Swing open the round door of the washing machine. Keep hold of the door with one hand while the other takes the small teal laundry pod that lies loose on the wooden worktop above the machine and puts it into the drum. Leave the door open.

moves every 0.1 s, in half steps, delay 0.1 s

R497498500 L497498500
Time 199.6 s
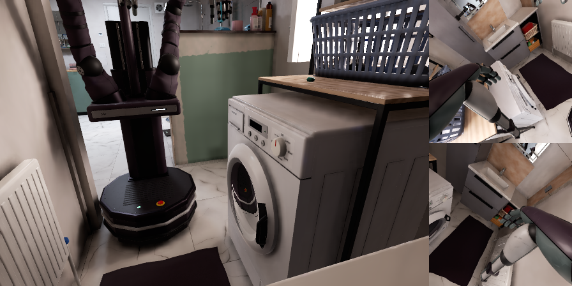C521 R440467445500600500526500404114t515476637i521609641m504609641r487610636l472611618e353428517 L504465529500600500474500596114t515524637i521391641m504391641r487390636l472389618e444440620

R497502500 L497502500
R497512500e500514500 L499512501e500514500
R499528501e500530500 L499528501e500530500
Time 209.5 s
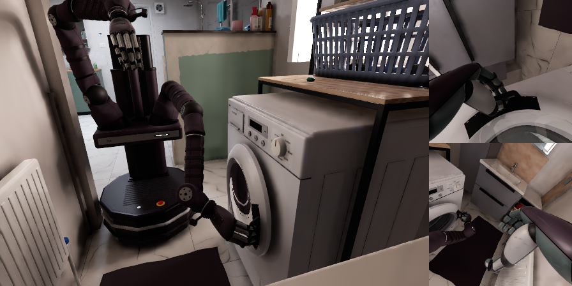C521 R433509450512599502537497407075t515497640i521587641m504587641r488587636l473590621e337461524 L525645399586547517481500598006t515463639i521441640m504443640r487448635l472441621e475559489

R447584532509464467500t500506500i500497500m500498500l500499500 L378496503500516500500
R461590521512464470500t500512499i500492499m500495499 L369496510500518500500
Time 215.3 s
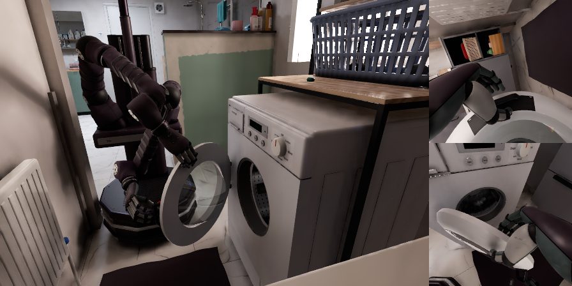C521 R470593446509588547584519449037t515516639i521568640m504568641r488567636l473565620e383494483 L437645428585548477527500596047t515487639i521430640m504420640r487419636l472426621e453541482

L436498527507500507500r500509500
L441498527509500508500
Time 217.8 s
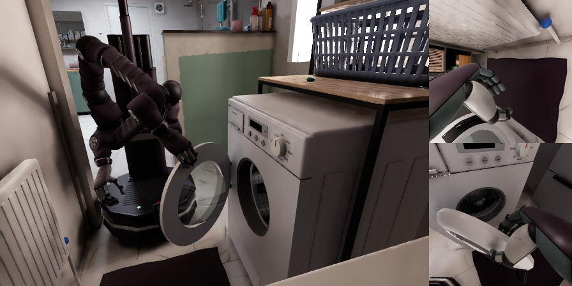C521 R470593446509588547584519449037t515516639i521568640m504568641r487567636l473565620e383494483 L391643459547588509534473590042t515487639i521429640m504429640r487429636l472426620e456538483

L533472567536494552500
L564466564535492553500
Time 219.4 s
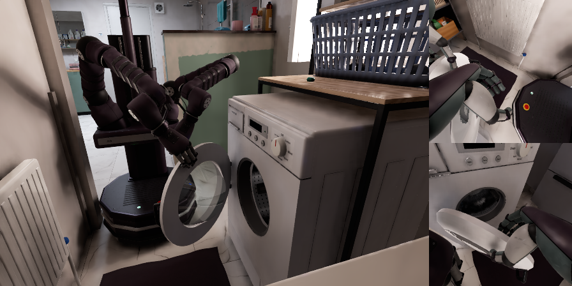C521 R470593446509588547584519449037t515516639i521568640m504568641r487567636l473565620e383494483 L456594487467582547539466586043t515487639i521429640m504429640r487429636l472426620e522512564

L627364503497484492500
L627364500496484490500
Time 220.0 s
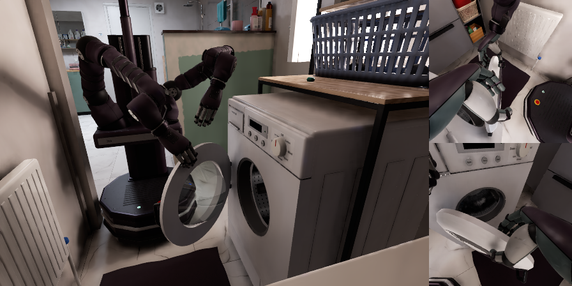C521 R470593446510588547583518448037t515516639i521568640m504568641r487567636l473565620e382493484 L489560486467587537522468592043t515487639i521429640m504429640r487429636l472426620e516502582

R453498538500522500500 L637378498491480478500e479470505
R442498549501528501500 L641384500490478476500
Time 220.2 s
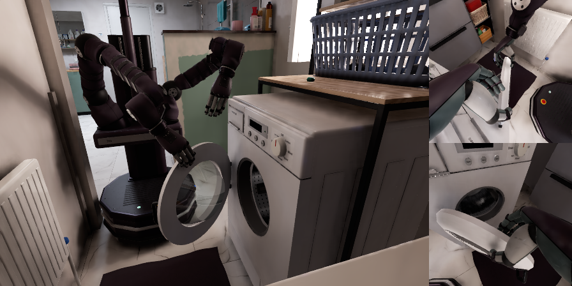C521 R468593448511588546582518445037t515516639i521568640m504568641r487567636l473565620e381491484 L498552485469589534517469594043t515487639i521429640m504429640r487429636l472426620e515501583

R435498559501532501500 L644388500488478475500
R429498571500536503500 L649396501487476473500
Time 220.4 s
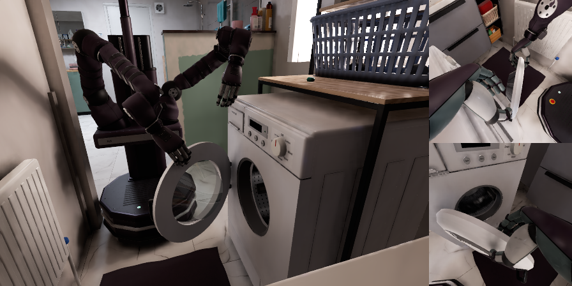C521 R464593451515588545578518440037t515516639i521568640m504568641r487567636l473565620e378487488 L509543485473591530509471595043t515487639i521429640m504429640r487429636l472426620e513498583

R427498579500540503500 L651402504487474471500e488478483
R427498588500542503500 L654412504485474469500
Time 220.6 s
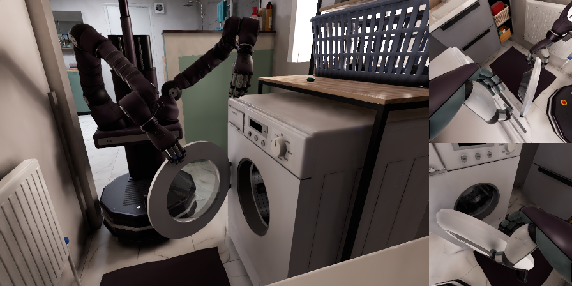C521 R458593458520588543569518430037t515516639i521568640m504568641r487567636l473565620e374478495 L525533484478595523499476597043t515487639i521429640m504429640r487429636l472426620e511495582

R431498592501542501500t501524495i500488496m501491497r500497500 L656418505484472468500
R436498596500542500500 L660426506484472468500
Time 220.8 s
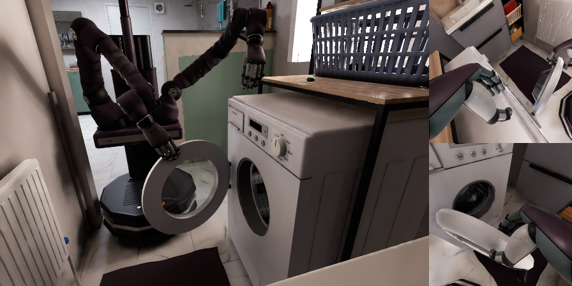C521 R452593465525588541561518423037t515516639i521568640m504568641r487567636l473565620e372473502 L537526484485597518490480598043t515487639i521429640m504429640r487429636l472426620e510494580

R441498599501540501500 L663430509482470466500e502498472
R448498597501540501500 L664438511482468466500e508504469
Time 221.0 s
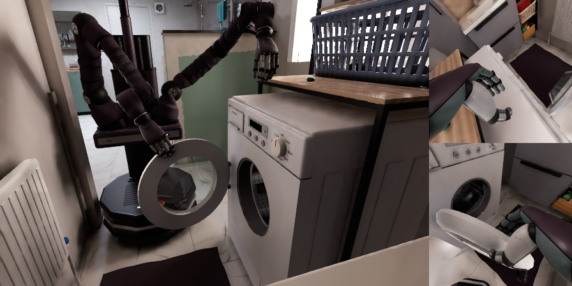C521 R449593471529588538554518418037t515516639i521568640m504568641r487567636l473565620e372471506 L547521484490599514483485597043t515487639i521429640m504429640r487429636l472426620e510493579

R455498593501538501500 L666444512481468465500e511510466
R464498584500534503500 L666452512481468465500e513514463
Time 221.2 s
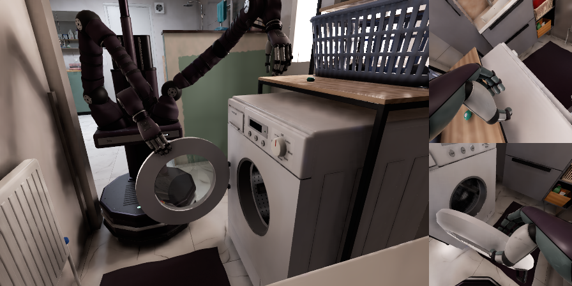C521 R445593479533588535544518412037t516516640i521568640m505568641r487567636l473565620e372467515 L561516484497600508474491596043t515487639i521429640m504429640r487429636l472426620e511493577

R470498574500528503500 L662458514481468465500e515518459
R476498560501524501500 L643466512482470469500e515520461
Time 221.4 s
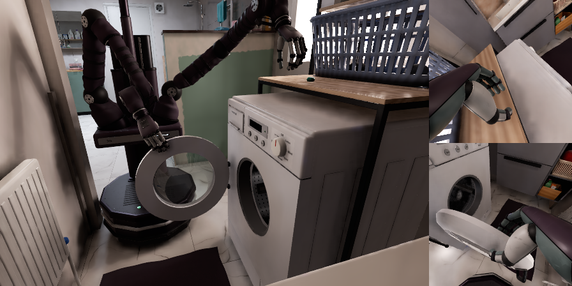C521 R443593488537588530533518407037t516516640i522568640m505568641r487567636l473565620e375465528 L579511485508600502463501593043t515487639i521429640m504429640r487429636l472426620e512495572

R481498546501518501500 L618474510487476473500
R485498527501512501500 L575482505491484480500
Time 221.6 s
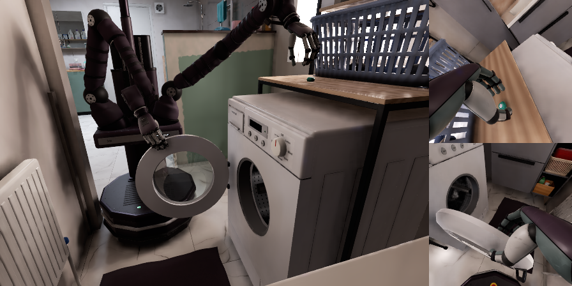C521 R441593492539588528527518405037t516516640i522568640m505568641r487567637l473565620e376464534 L591509485515599498455509589043t515487639i521429640m504429640r487429636l472426620e513496568

R489498514t500523495r500495499 L540490502
hold
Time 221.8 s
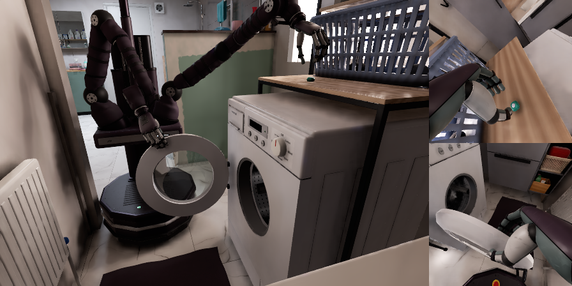C521 R441593494540588527524518405037t516516640i522568640m505568641r487567637l473565620e376464537 L596508486519598497452512587043t515487639i521429640m504429640r487429636l472426620e513497567

hold
hold
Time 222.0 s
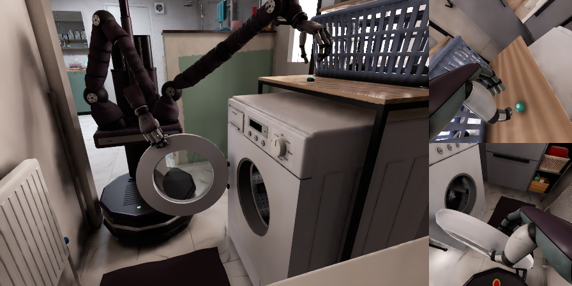C521 R441593495540588526523518404037t516516640i522568640m505568641r487567637l473565621e377464538 L598507485522598496452514586043t515487639i521429640m504429640r487429636l472426620e513497567

hold
hold
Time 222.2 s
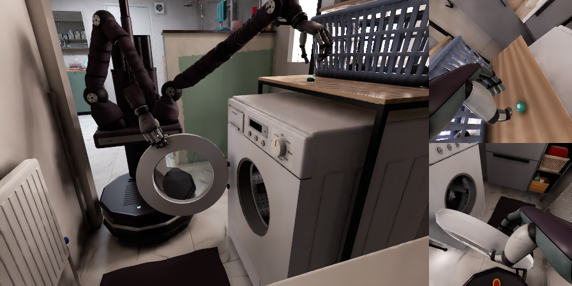C521 R441593495540588526523518404037t516516640i522568640m505568641r487567637l473565621e377464538 L599507485522597496452514586043t515487639i521429640m504429640r487429636l472426620e513497567

L496496502
L493496502
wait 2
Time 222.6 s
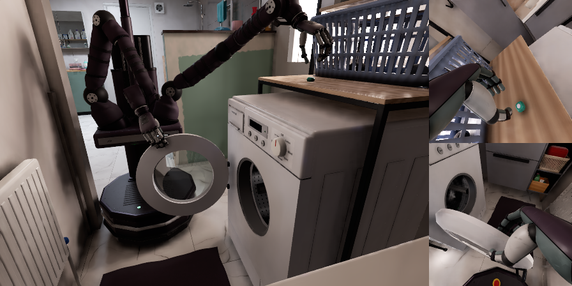C521 R441593495540588527523518404037t516516640i522568640m505568641r487567637l473565621e377464538 L598507485522597496452514586043t515487639i521429640m504429640r487429636l472426620e513497567

L496496502
hold
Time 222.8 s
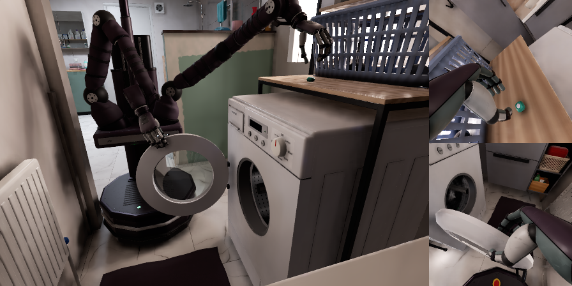C521 R441593495540588527523518404037t516516640i522568640m505568641r487567637l473565621e377464538 L598507485522597496452514586043t515487639i521429640m504429640r487429636l472426620e513497567

hold
L492516506500496500500
L487538510500494500500
L486558512500492500500
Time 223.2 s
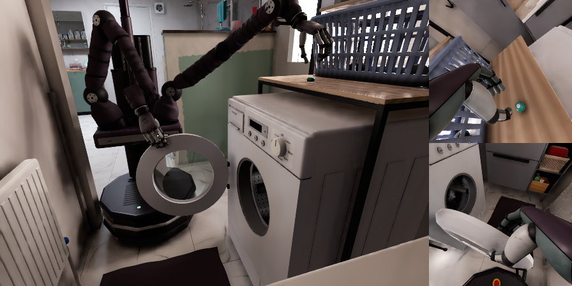C521 R441593495540588527523518404037t516516640i522568640m505568641r487567637l473565621e377464538 L598509486522597496451514586043t515487639i521429640m504429640r487429636l472426620e513496570

L490564510e501506551
Rt498523494r501495498 L494562506499496501500e505512538
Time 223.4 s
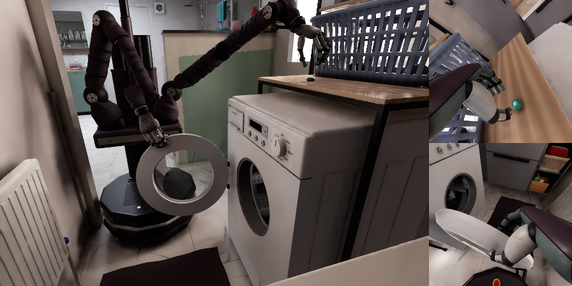C521 R441593495540588527523518404037t516516640i522568640m505568641r487567637l473565621e377464538 L597512486522597497449514585043t515487639i521429640m504429640r487429636l472426620e513496573

L497554503t500495500i500505500m500504500r500505500l500505500e508514527
L499542501e506512520
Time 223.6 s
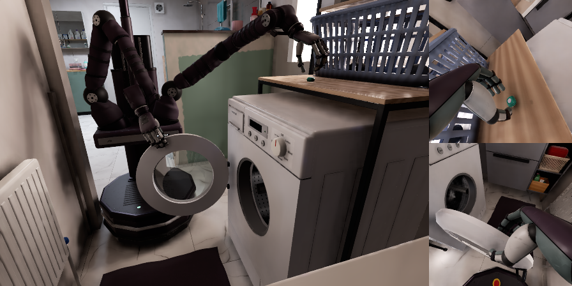C521 R441593495540588527523518404037t516516640i522568640m505568641r487567637l473565621e377464538 L597518487522597497448514584043t515487639i521429640m504429640r487429636l472426620e513497576

L499530501i500505500m500504500r500505500l500505500e505508513
L499516501t500496500i500505500m500504500r500505500l500505500e504506507
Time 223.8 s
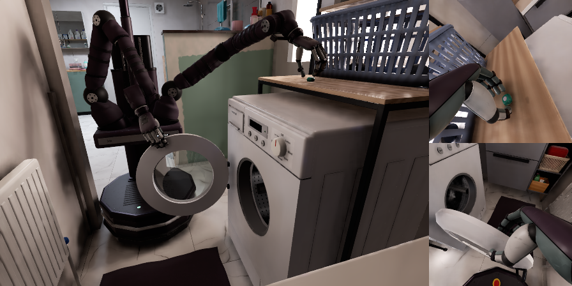C521 R441593495540588527523518404037t516516640i522568640m505568641r488567636l473565621e377464538 L597522487522598497448514584036t515483639i521433640m504432640r487433636l472430620e513498578

L497508503i501500500m500504500r500505500l500505500e503504503
Lt500496500i500498500m500504500r500505500l500505500e501504501
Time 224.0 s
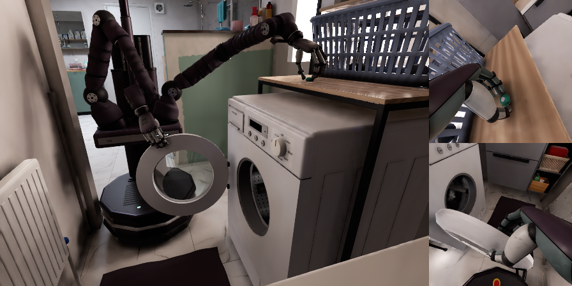C521 R441593495540588527523518404037t516516640i522568640m505568641r488567636l473565621e377464538 L597524487522598497448514584030t515481639i521436641m504435640r487436636l472433621e514498579

Lt500496500m500504500r500505500l500505500
Lt500496500m500504500r500505500l500505500
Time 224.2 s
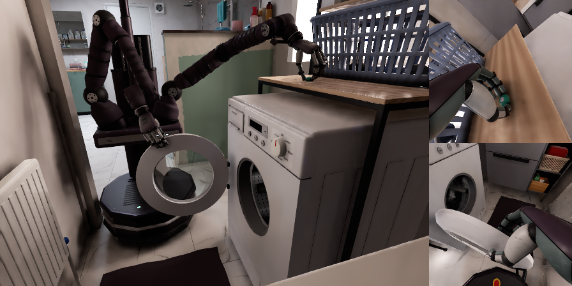C521 R441593495540588526523518404037t516516640i522568640m505568641r488567636l473565621e377464538 L597524487522598497448514584028t515479639i521434640m504437640r488439636l472437621e514498579

Lt499500500m500499500r500501500l500501500
Lt500496499i500503499m500501499
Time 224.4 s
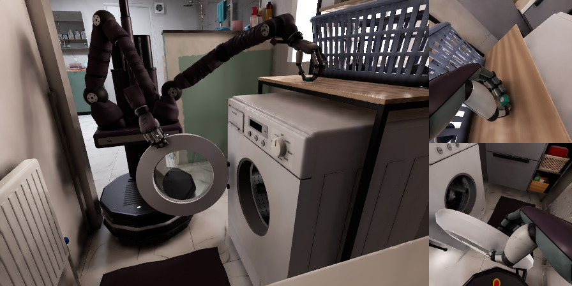C521 R441593495540588527523518404037t516516640i522568640m505568641r488567636l473565621e377464538 L597524487522598497448514584027t515478640i521434641m504438641r487442636l472440621e514498579

Lt500491498i500506499m500502499
Lt501488497i500507498
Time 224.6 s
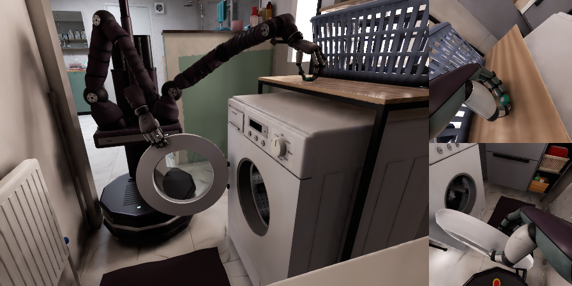C521 R441593495540588527523518404037t516516640i522568640m505568641r488567636l473565621e377464538 L597524487522598497448514584026t515477639i521435640m504438640r487441636l472439621e514498579

Lm500504499
Lt500490498i500506498m500506498r500501500l500501500
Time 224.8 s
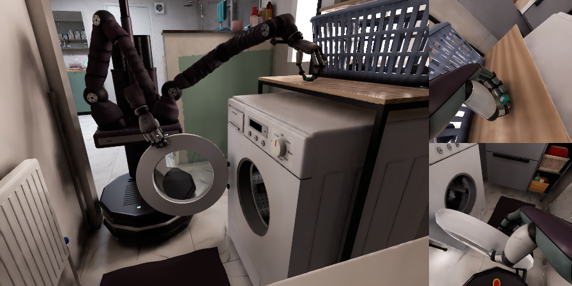C521 R441593495540588527523518404037t516516640i522568640m505568641r488567636l473565621e377464538 L597524487522598497448514584022t516474639i521437640m504437640r487441636l472438621e514498579

hold
L493488502l500502500
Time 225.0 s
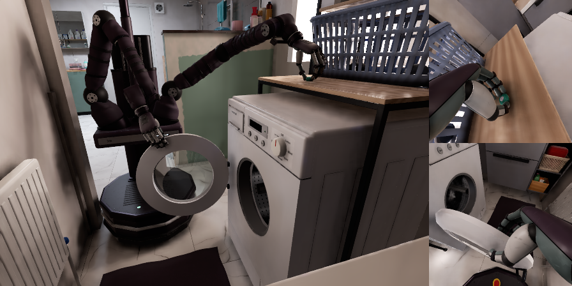C521 R441593495540588527523518404037t516516640i522568640m505568641r488567636l473565621e377464538 L597524487522598497448514584020t516474639i521438639m504439640r487442636l472439621e514498579

L487472502499500501500t500491498m501505498r500501500
L469456501497504506500t500491498i499505499
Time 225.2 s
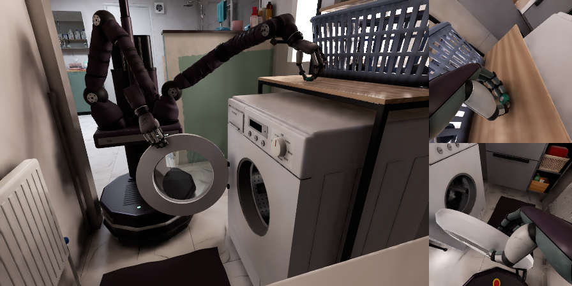C521 R441593495540588527523518404037t516516640i522568640m505568641r488567636l473565621e377464538 L597524487522598497448514584020t516473639i521438639m504439640r487442636l472440621e514498579

L445444500495506514500
L415446496492512523500e488486513
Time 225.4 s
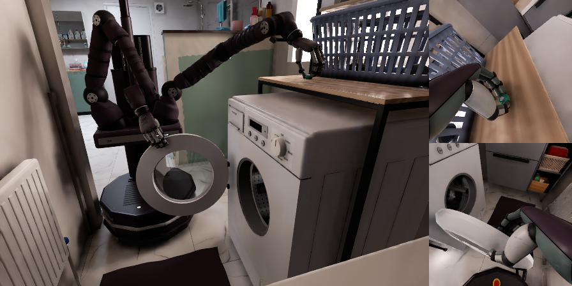C521 R441593495540588527523518404037t516516640i522568640m505568641r488567636l473565621e377464538 L596521487521598496448514584019t516473639i521439639m504440640r487443636l472440621e513497579

L390458494488514533500e489490526
L371474487485518539500e492498534
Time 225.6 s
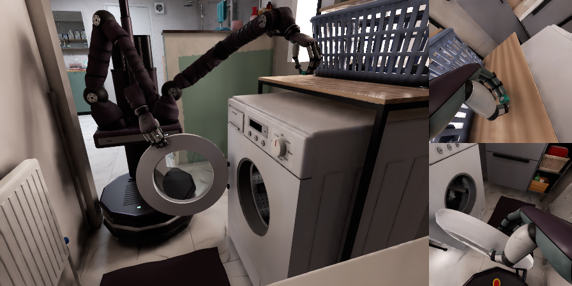C521 R441593495540588527523518404037t516516640i522568640m505568641r488567636l473565621e377464538 L588516486513599493450513586019t515473639i520439640m504440640r487443636l472440621e511495581

L362488485485518541500e495504540
L358502480485518544500
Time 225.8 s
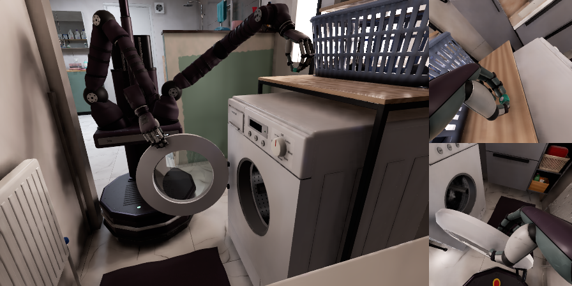C521 R441593495540588527523518404037t516516640i522568640m505568641r488567636l473565621e377464538 L580515486505599490452512587019t515473639i520439640m504440640r487443636l472440621e511495582

L357512479485518544500
L358520475485516544500
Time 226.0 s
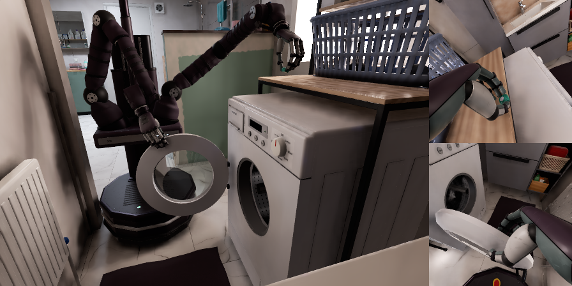C521 R441593495540588527523518404037t516516640i522568640m505568641r488567636l473565621e377464538 L565515483490598485456509589019t515473639i520439640m504440640r487443636l472440621e510495588

L361524472487516543500e509528537
L362530468487514543500e513532529
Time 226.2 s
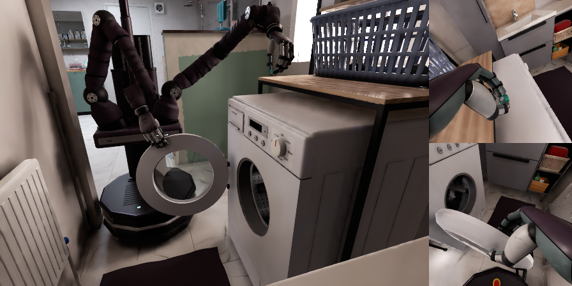C521 R441593495540588527523518404037t516516640i522568640m505568641r488567636l473565621e377464538 L553517481478596482459508591019t515473639i520439640m504440640r487443636l472440621e510497591

L365534462487512543500e516536524
L366540458488510541500e516534518
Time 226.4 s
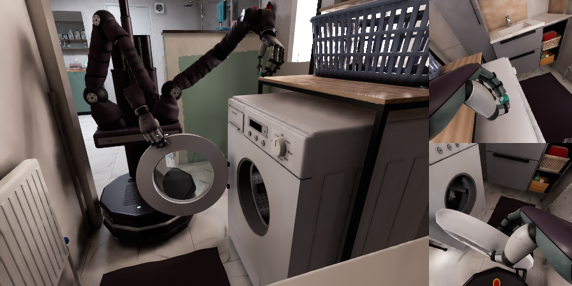C521 R441593495540588527523518404037t516516640i522568640m505568641r488567636l473565621e377464538 L545518479469593480461507592019t515473639i520439640m504440640r487443636l472440621e511498592

L369544452490510540500
L370548448491508538500
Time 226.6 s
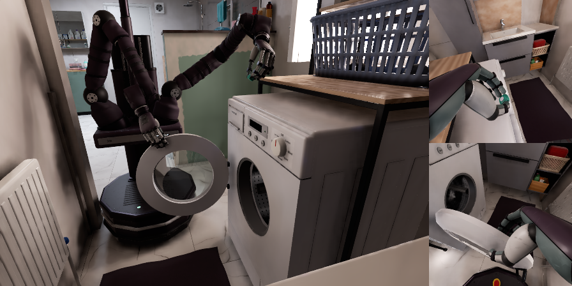C521 R441593495540588527523518404037t516516640i522568640m505568641r488567636l473565621e377464538 L534521475458588478463506593019t515473639i520439640m504440640r487443636l472440621e512500594

L376552442492506537500
L378556439494504535500
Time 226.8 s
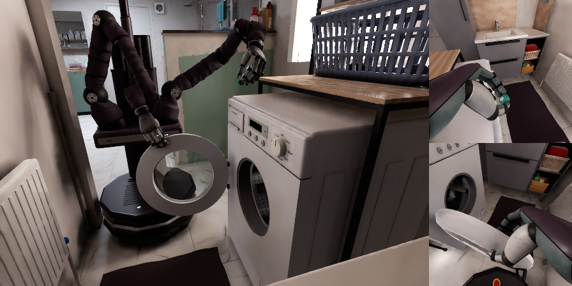C521 R441593495540588527523518404037t516516640i522568640m505568641r488567636l473565621e377464538 L520526470446581477466504594019t515473639i520439640m504440640r487443636l472440621e514503593

L384562433496504533500
L388566429498502531500e520516459
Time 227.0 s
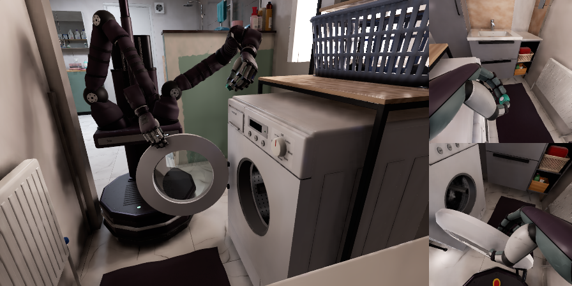C521 R441593495540588526523518404037t516516640i522568640m505568641r488567636l473565621e377464538 L513529466440577477466502594019t515473639i520439640m504440640r487443636l472440621e514504593

L392572425499500530500e521514446
L399576420502498527500e518510435
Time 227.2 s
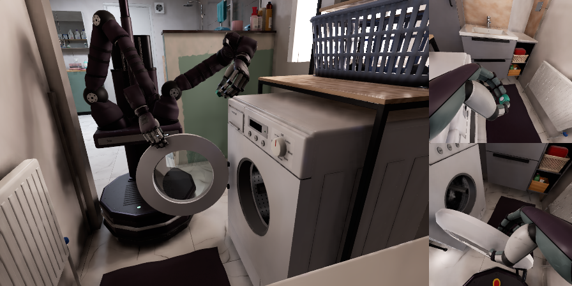C521 R441593495540588526523518404037t516516640i522568640m505568641r488567636l473565621e377464538 L503534461433571477467500595019t515473639i520439639m504440640r488443636l472440621e516505589

L406580416503496525500e515504423
L415584413508494524500e512502409
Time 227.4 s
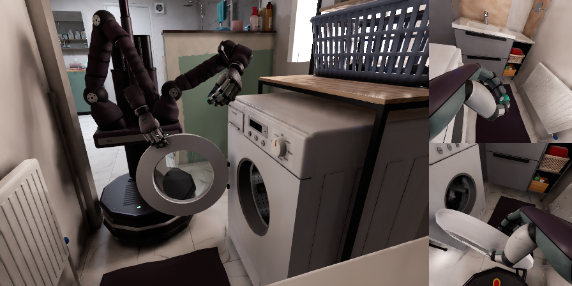C521 R441593495540588526523518404037t516516640i522568640m505568641r488567636l473565621e377464538 L493541453426564478467495594019t515473639i520439639m504440640r488443636l472440621e518506581

L422588408510492521500e508502399
L432594407513490518500
